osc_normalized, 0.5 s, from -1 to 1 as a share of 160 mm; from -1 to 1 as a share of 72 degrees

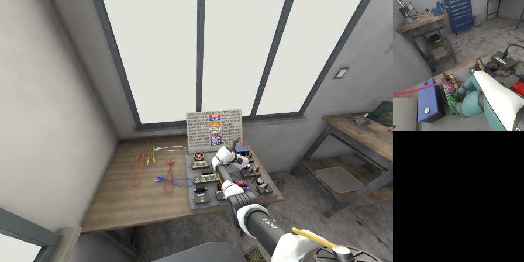R 542 -447 52, 59 -41 -70, -69 -70 -17, 1, tips 14 33 124, 17 53 126, 7 45 63, -10 43 56, -22 42 51. Base. Camera 64 -8 740, 76 -20 -62, -25 -97 1

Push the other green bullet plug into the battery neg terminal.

[0.000, 0.002, -0.016, 0.000, 0.000, 0.000, 1.00, 0.007, 0.045, -0.035, 0.013, -0.041, -0.040, 0.000, 0.000, 0.000, 0.000, 0.000, 0.000, 0.000, 0.000, 0.000, 0.000, 0.000, 0.000]
